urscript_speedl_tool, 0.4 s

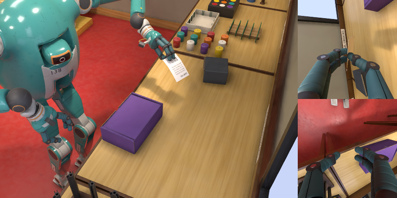R -315 809 692, 30 92 24, 49 -37 79, 35, tips 0 -27 146, 12 26 147, -12 26 147. L 86 746 1062, 60 37 -70, -23 93 29, 0, tips 0 8 144, 12 -6 146, -12 -6 146. Base. Camera 933, 0 68 73, 100 1 0

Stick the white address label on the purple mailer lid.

speedl(in_tool([0.000, 0.000, 0.000, 0.00, 0.00, 0.00]), a=5) # right
rq_move(183) # right
set_thumb([0.000, 0.000, 0.000]) # right
set_index([0.000, 0.000, 0.000]) # right
set_middle([0.000, 0.000, 0.000]) # right
speedl(in_tool([0.192, -0.005, 0.034, 0.01, 0.75, 0.30]), a=5) # left
rq_move(255) # left
set_thumb([0.000, 0.000, 0.000]) # left
set_index([0.000, 0.000, 0.000]) # left
set_middle([0.000, 0.000, 0.000]) # left
set_base([0.000, 0.000, 0.000])
